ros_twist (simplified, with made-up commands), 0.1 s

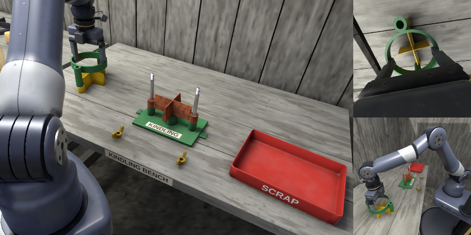R 394 485 876, 0 0 -100, 54 -84 0, 100. Base. Camera 21 -398 1322, 56 58 -60, 76 -64 8

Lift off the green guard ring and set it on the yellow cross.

twist: {linear: {x: -0.001, y: 0.002, z: 0.000}, angular: {x: -0.17, y: -0.09, z: 0.03}}
gripper: {position: 0.110}
cmd_vel: {linear: {x: 0.000, y: 0.000}, angular: {z: 0.00}}
